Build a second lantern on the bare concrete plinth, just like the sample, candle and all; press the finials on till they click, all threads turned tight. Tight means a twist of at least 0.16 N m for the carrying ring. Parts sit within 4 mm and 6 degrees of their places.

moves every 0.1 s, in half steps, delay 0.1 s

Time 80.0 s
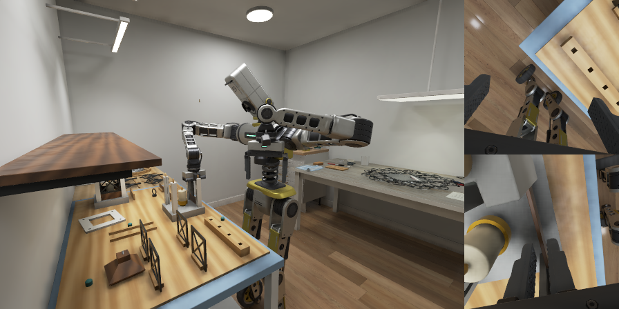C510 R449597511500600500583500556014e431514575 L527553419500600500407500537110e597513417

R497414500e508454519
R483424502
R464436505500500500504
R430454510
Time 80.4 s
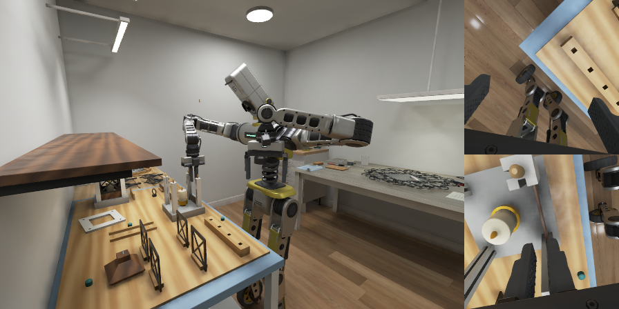C510 R447579511500600500583500556014e433505580 L527553419500600500407500537110e597513417

R399472514500500500504
R389482524500498500500
R393488535
R403500555e505506536
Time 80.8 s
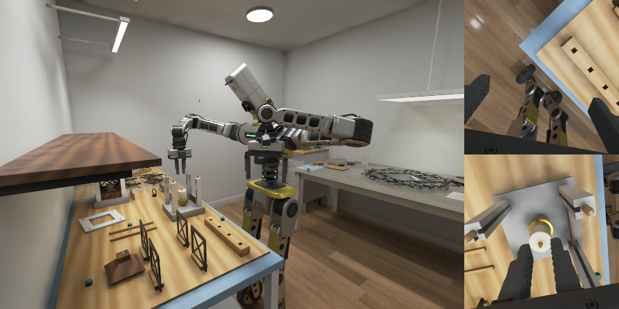C510 R428571515501600499583500556021e433505586 L527553419500600500407500537110e597513417

R413516572502500501503
R435538576
R457560573502498501500
R472576569
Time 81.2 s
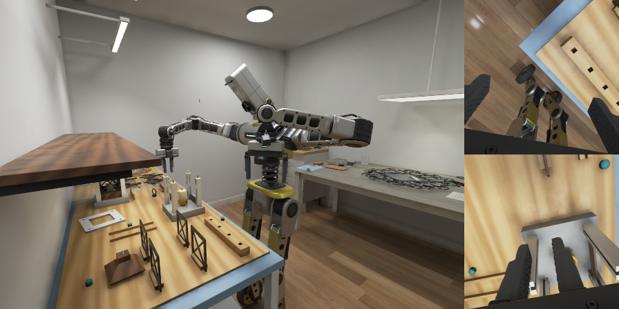C510 R410574529501600500582500557024e435509596 L527553419500600500407500537110e597513417

R479586567
R482590569
R485586566
R488574552
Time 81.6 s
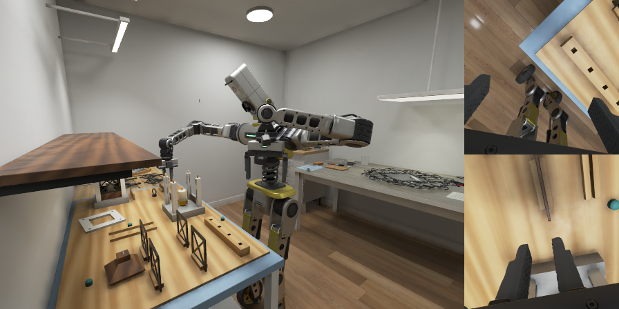C510 R404593544500600500582500557024e437517605 L527553419500600500407500537110e597513417

R492562534
R495544516e500510500
R498528506500498500500e498504496
R500512500e500498497
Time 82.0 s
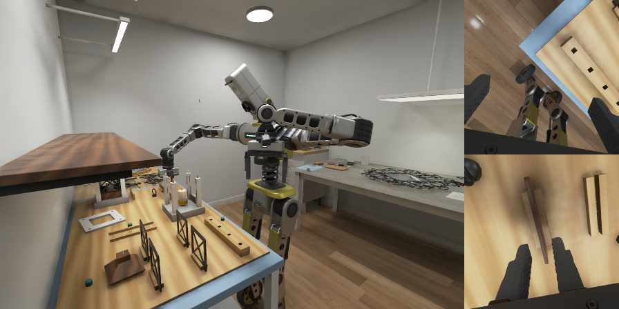C510 R403607552500600500582500557024e438522608 L527553419500600500407500537110e597513417

hold
hold
R498500499
R498500499
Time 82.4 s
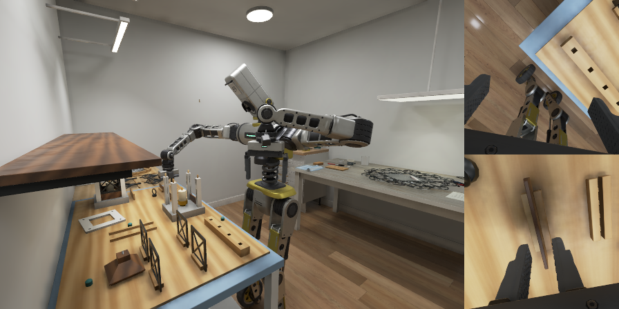C510 R403608552500600500581500558024e437522607 L527553419500600500407500537110e597513417

R500502500
R501512498500502500500
R500524497
R498526499
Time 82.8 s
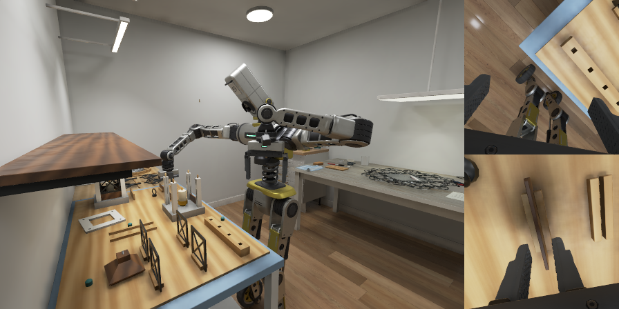C510 R402609552500600500582500558024e437522607 L527553419500600500407500537110e597513417

R500520500
R500512500
hold
hold
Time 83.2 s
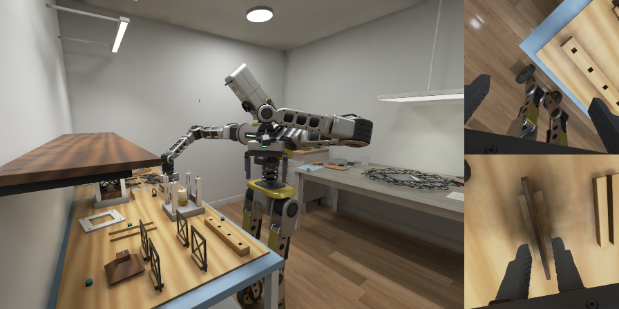C510 R402614552500600500582500557024e436524605 L527553419500600500407500537110e597513417

R500498500499500502476
hold
hold
hold
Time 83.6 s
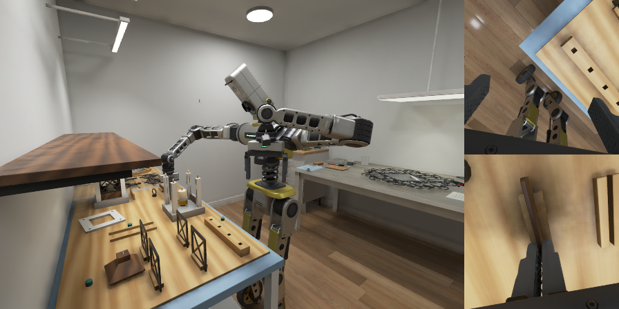C510 R402614552500600500582500557004e436524605 L527553419500600500407500537110e597513417

hold
hold
R498482499500500500500
R500462497502498501500
R507438490505488504500
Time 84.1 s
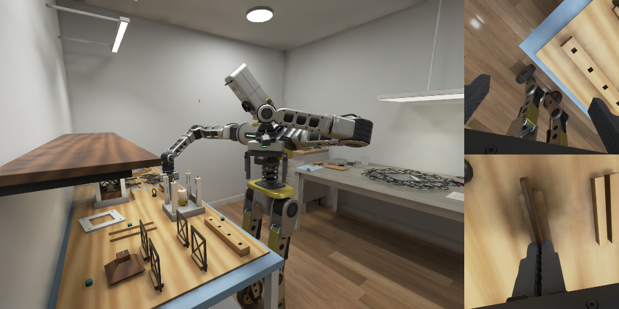C510 R402611552500600500582500557003e437523606 L527553419500600500407500537110e597513417

R516422482511474506500
R529414469520456507500
R537412455526442509500
R540412450530436507500e487446445
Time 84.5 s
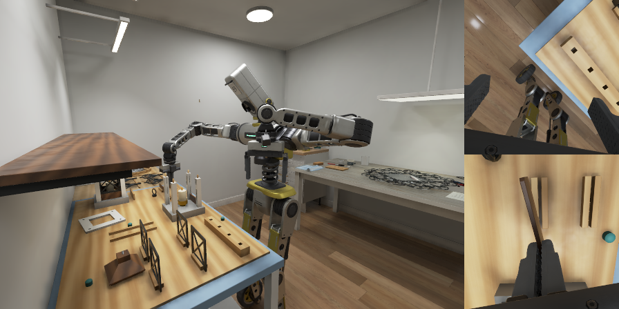C510 R407594547494599509565497576003e437517606 L527553419500600500407500537110e597513417

R542414451532434504500
R543414453536436502500
R541416453538438499500
R537426455538440496500
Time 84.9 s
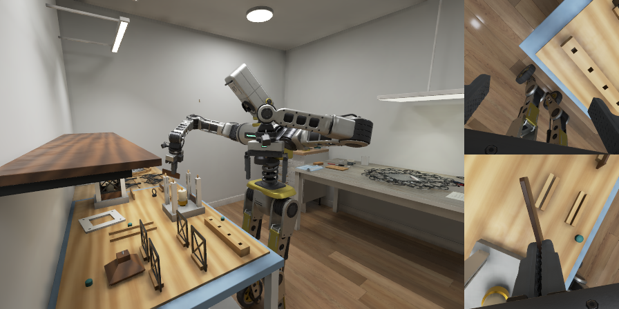C510 R416575536481594528522477595003e434506592 L527553419500600500407500537110e597513417

R535440457538444493500
R541452453540446490500
R546462447542446487500e520462397
R543482447540450487500e529464396
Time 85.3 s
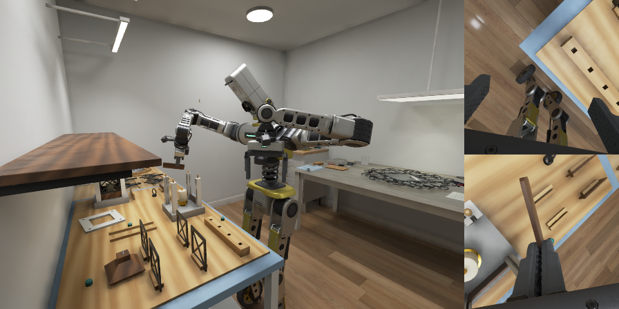C510 R425562526471585544480449584003e435498574 L527553419500600500407500537110e597513417

R535500457534460488500e525486411
R521514476522476491500
R506520492
R500512500
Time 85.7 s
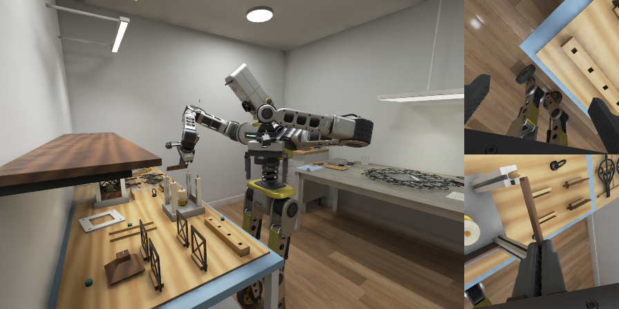C510 R431562518464576554457436563003e440494555 L527553419500600500407500537110e597513417

hold
hold
hold
R500508500
R500516500500502500500
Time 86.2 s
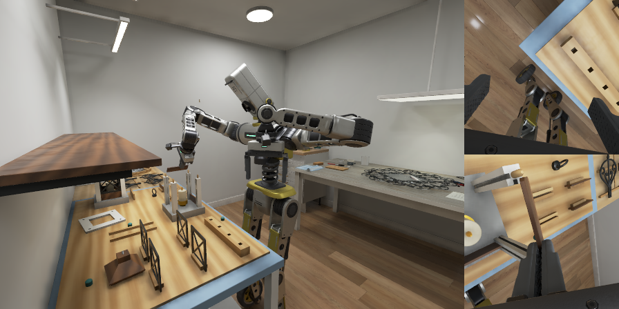C510 R431563518464577553457436564003e440495555 L527553419500600500407500537110e597513417

R500522500
R498522499
R500518500
R500514500
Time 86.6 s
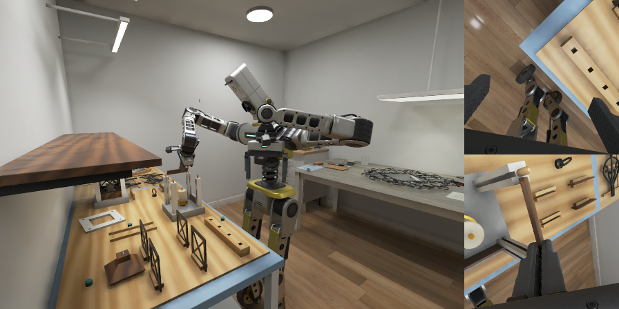C510 R431567518465577554457436564003e439497554 L527553419500600500407500537110e597513417

R500508500495500496500
R499504502488500493500
R496500505478500486500
R495500506470500480500
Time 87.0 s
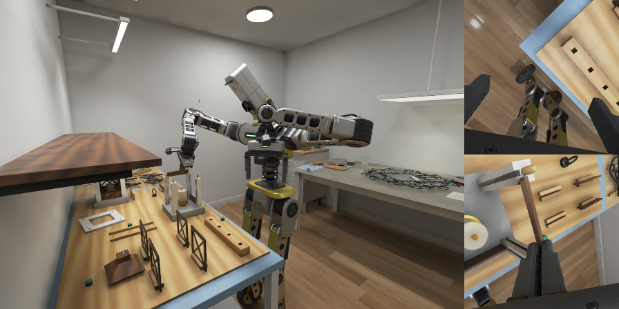C510 R431569518467580550456439566003e438498556 L527553419500600500407500537110e597513417

R494500508462500474500
R496500509459500471500
R494504511459500471500
R493504510461500473500
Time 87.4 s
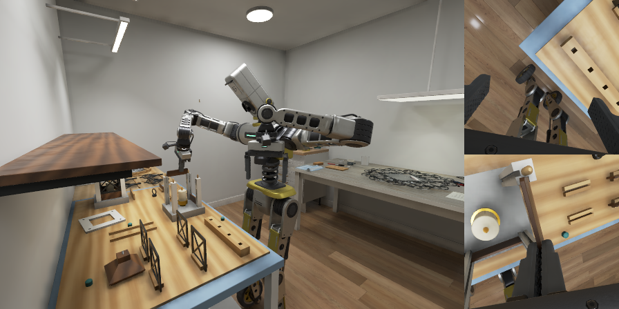C510 R430569520482595527447468579003e435499575 L527553419500600500407500537110e597513417

R494506508465500476500
R496506505475500483500
R499502502486500492500e504506528
R500500500
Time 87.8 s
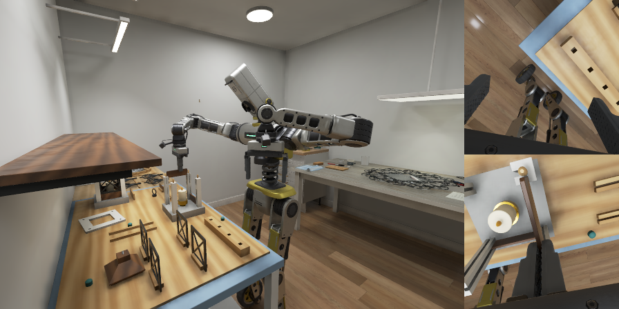C510 R429570521499600502444498583003e434506591 L527553419500600500407500537110e597513417

hold
hold
R500514500
R500532500
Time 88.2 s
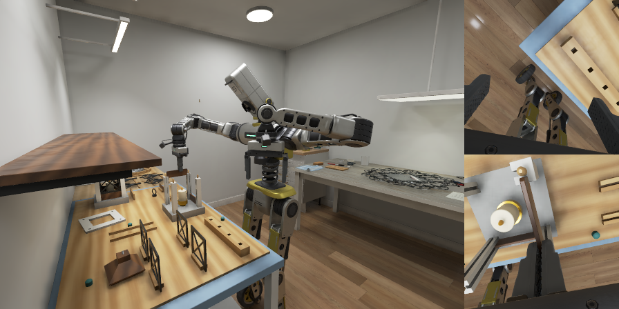C510 R429570521500600500444500583003e435505593 L527553419500600500407500537110e597513417

R500554500
R500568500
R500576500
R500576500
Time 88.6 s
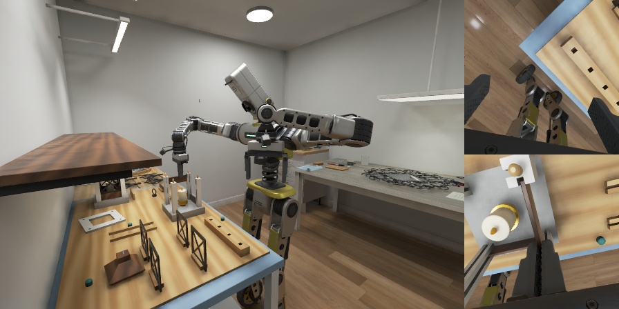C510 R429581521500600500444500583003e433510591 L527553419500600500407500537110e597513417

R499576502e494526488
R500572500e495522484
R500558500
R500544500
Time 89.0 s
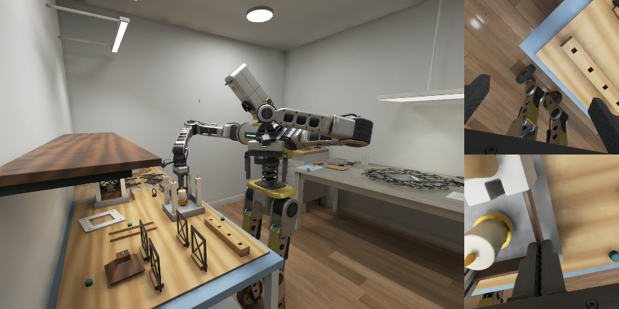C510 R429597521500600500444500583003e432516588 L527553419500600500407500537110e597513417

R500530500
R500520500
R500510500
hold
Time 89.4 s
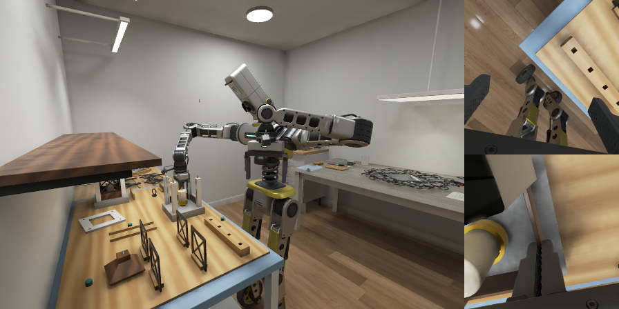C510 R429605521500600500445500583003e431519587 L527553419500600500407500537110e597513417

hold
R500500500500500500511
hold
hold
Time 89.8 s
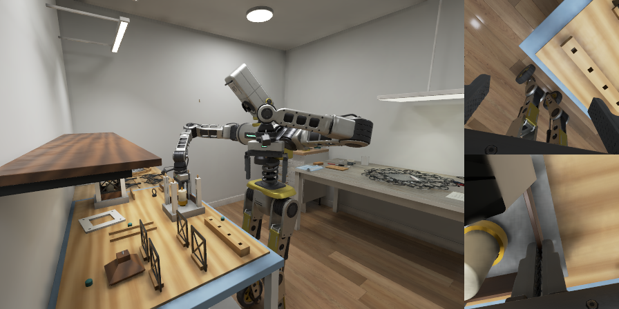C510 R429605521500600500444500583014e431519587 L527553419500600500407500537110e597513417

hold
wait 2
R500484500
R500464500
R500440500
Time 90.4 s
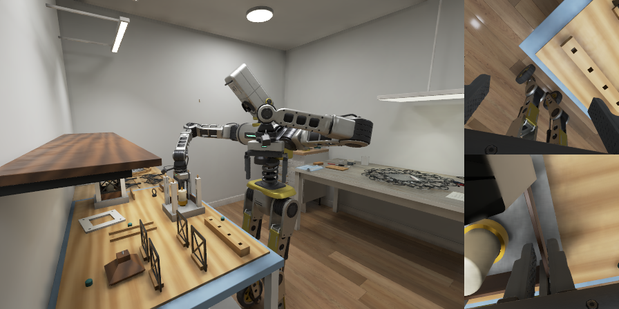C510 R429602521500600500444500583014e431519587 L527553419500600500407500537110e597513417

R500422500
R500414500
R499416502501502498500
R492430511501508498500e509468517
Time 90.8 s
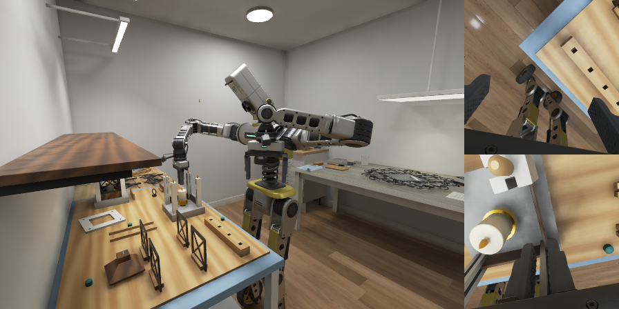C510 R429586521500600500445500583014e433513590 L527553419500600500407500537110e597513417

R482452524500516500503
R463488549500536500500
R442522574500554500500
R432538586500562500500
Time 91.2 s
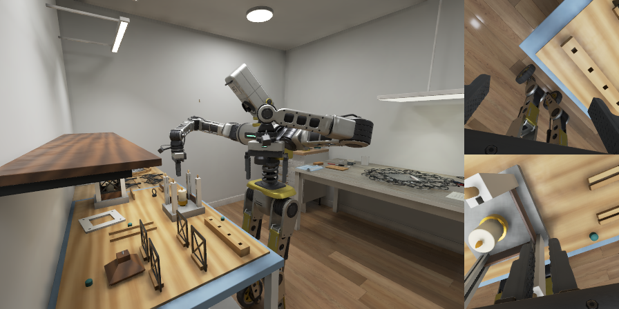C510 R423578529500600500463500593017e435509597 L527553419500600500407500537110e597513417

R431540588500564500503
R433540588500564500500e519516547
R432540589502564501500
R431538588502562501500
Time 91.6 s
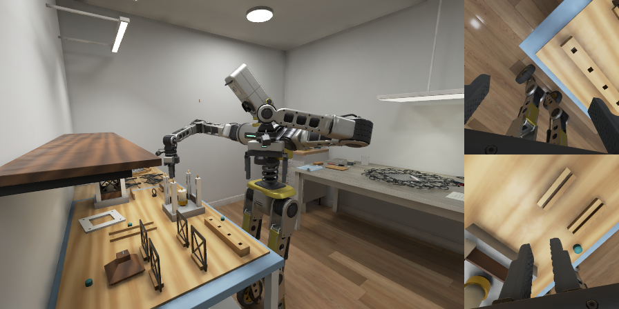C510 R408587549500600500511500599020e439514610 L527553419500600500407500537110e597513417

R433540588500562500503
R432540586500564500500
R433538588502564501500
R435538586502560501500
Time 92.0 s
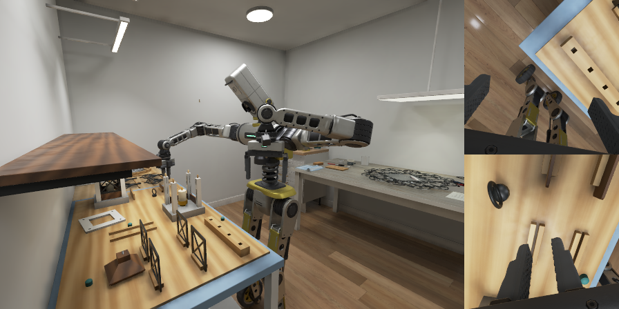C510 R393596568501600500556500583023e442519616 L527553419500600500407500537110e597513417

R440536580500556500503
R452536559499544502500
R468536539500528503500
R484530518502514501500e491508486
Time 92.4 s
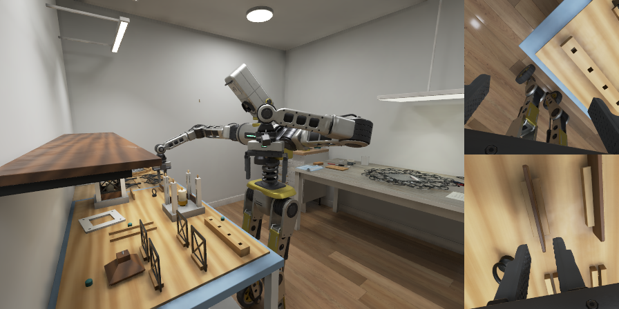C510 R381604584501600499583500556026e441523615 L527553419500600500407500537110e597513417

R495522504e494502488
R498512499e495498494
R500506500
hold
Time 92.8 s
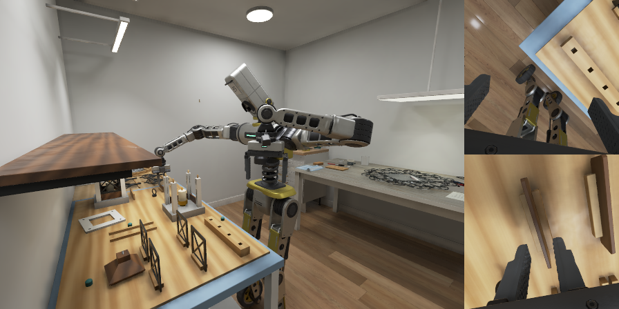C510 R380608585500600500585500553026e440524612 L527553419500600500407500537110e597513417

hold
R502512501500496500500
R502524501500494500500
R502526501500496500500
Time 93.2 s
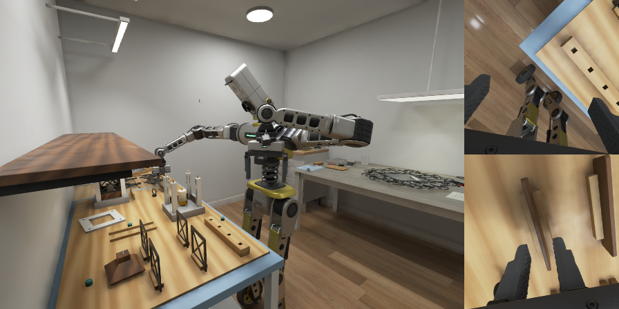C510 R380610585500600500584500555026e439524612 L527553419500600500407500537110e597513417

R501520498
R501510498
hold
hold
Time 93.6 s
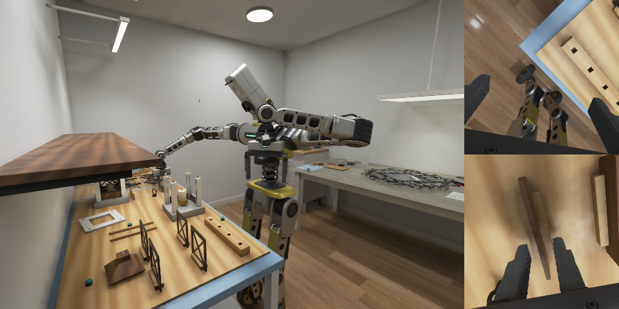C510 R380614585500600500583500556026e439526610 L527553419500600500407500537110e597513417

R499500502500500500474
hold
hold
hold
hold
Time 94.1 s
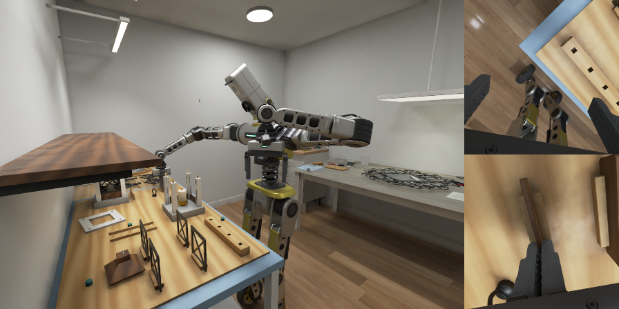C510 R380614585500600500583500556003e439526610 L527553419500600500407500537110e597513417

hold
R500484500
R502464497
R509442484498500503500
R517430468495500506500
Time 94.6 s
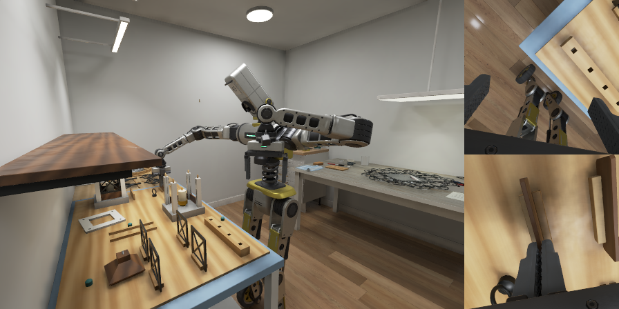C510 R380610585500600500583500556003e440524612 L527553419500600500407500537110e597513417

R529426442493500510500
R542430419492500514500
R546432409489500517500
R549432409488500516500
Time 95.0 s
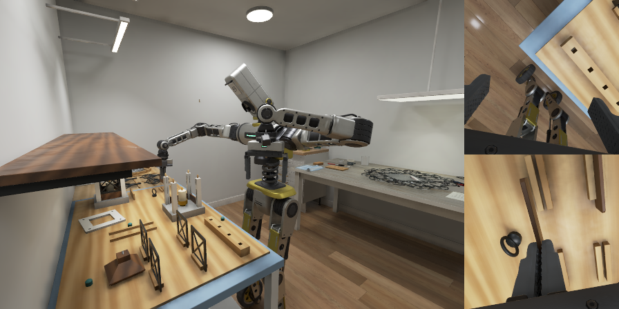C510 R386594573492600495583509555003e444519619 L527553419500600500407500537110e597513417

R549432409488498516500
R546432409488498516500e501476498
R546432409488500516500e494474488
R547430408488500516500
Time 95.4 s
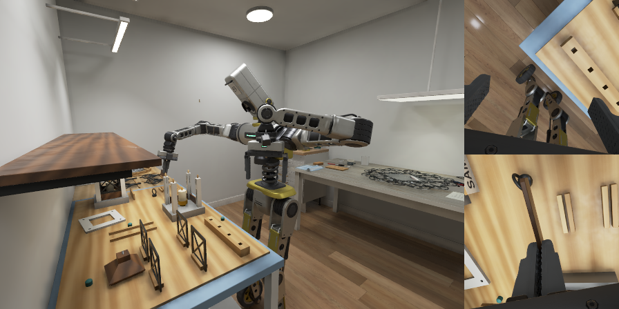C510 R397579553479597486580525554003e446516621 L527553419500600500407500537110e597513417

R549432409489500514500
R548434411489500514500
R547442408488500516500
R549452406487500518500e480462444
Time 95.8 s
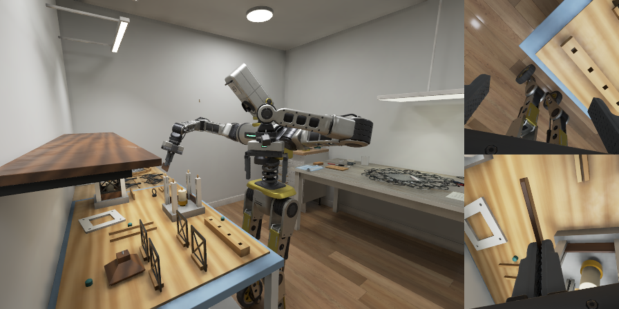C510 R407564533468592479576539552003e443510615 L527553419500600500407500537110e597513417

R552464402487500518500e478458430
R556476397487500518500e476466416
R551490403487500518500e479474411
R543500417487500518500
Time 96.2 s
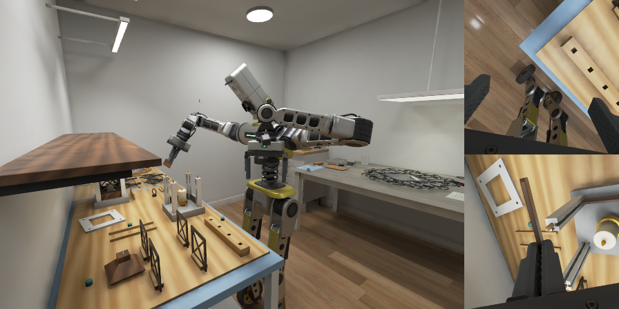C510 R419556511455584470570554547003e437502599 L527553419500600500407500537110e597513417

R534520438489500514500
R525536457494498508500
R513538477
R502528494499500502500
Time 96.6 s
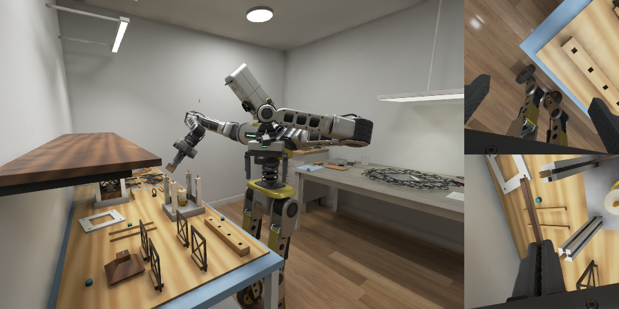C510 R426559497447577464564564543003e434501583 L527553419500600500407500537110e597513417

R499514502
hold
hold
R500508500
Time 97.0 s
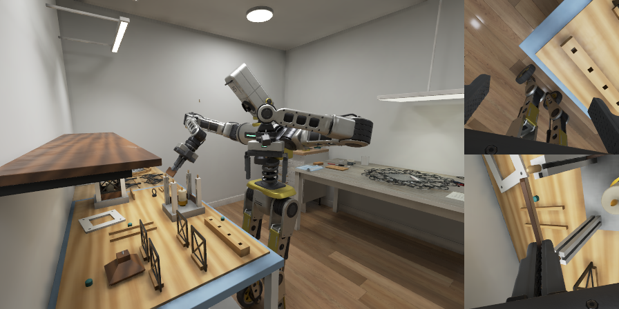C510 R427563496447576464563565543003e434503582 L527553419500600500407500537110e597513417

R499518502
R499522502
R500522500
R501520498
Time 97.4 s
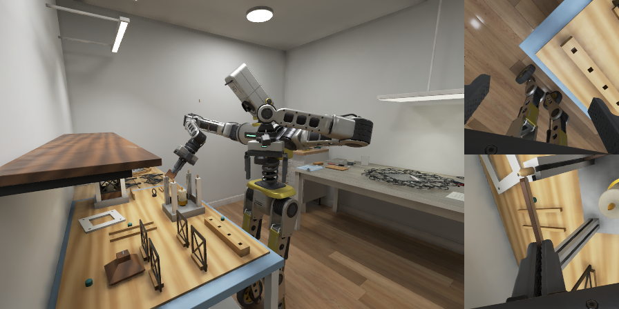C510 R427567496447576464563564543003e433505581 L527553419500600500407500537110e597513417

R500514500501502498500
R500508500505502494500
R498504499507500488500e502490497
R494504498514500478500
